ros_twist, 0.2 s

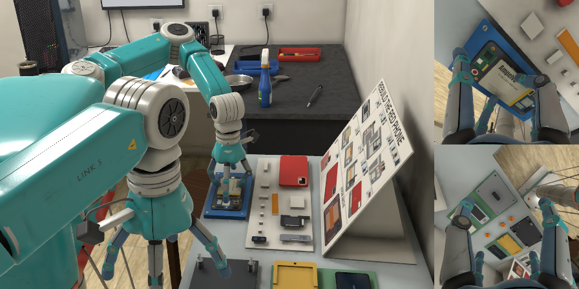R 316 -329 285, 0 0 -100, 0 100 0, 126, tips 0 -73 123, 72 0 123, 0 72 123, -72 0 123. L 386 285 35, 0 0 -100, 99 -12 0, 44, tips 0 27 123, 83 0 119, 0 -30 123, -80 0 120. Base. Camera 410 -782 687, -4 89 -45, 100 2 -5

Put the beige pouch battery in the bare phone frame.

right_twist: {linear: {x: 0.000, y: 0.000, z: 0.000}, angular: {x: 0.00, y: 0.00, z: 0.00}}
right_gripper: {position: 0.126}
right_thumb: {thumb_x: 0.000, thumb_y: 0.000, thumb_z: 0.000}
right_index: {index_x: 0.000, index_y: 0.000, index_z: 0.000}
right_middle: {middle_x: 0.000, middle_y: 0.000, middle_z: 0.000}
right_ring: {ring_x: 0.000, ring_y: 0.000, ring_z: 0.000}
left_twist: {linear: {x: -0.003, y: 0.002, z: -0.023}, angular: {x: 0.00, y: 0.02, z: 0.00}}
left_gripper: {position: 0.029}
left_thumb: {thumb_x: 0.000, thumb_y: 0.000, thumb_z: 0.000}
left_index: {index_x: 0.000, index_y: 0.000, index_z: 0.000}
left_middle: {middle_x: 0.000, middle_y: 0.000, middle_z: 0.000}
left_ring: {ring_x: 0.000, ring_y: 0.000, ring_z: 0.000}
cmd_vel: {linear: {x: 0.000, y: 0.000}, angular: {z: 0.00}}
